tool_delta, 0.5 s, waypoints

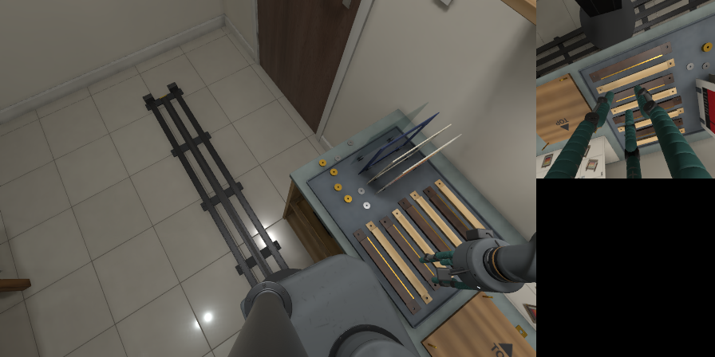R 437 709 19, 0 100 0, -81 0 59, 47. Base. Head 66 69. Camera 890, 0 94 35, 100 0 0

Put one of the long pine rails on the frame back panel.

R500500500500500500500 B502484567
